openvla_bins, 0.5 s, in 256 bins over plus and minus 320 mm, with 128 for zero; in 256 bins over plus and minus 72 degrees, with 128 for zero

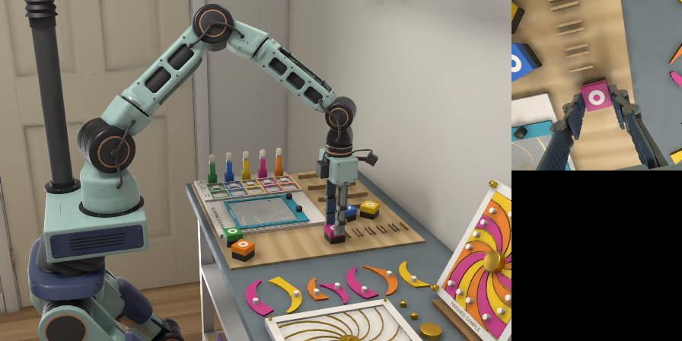R 196 128 1545, 0 93 37, 31 35 -88, 40. Base. Camera 747, 0 -93 -37

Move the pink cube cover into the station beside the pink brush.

119 108 140 128 129 128 68 128 128 128
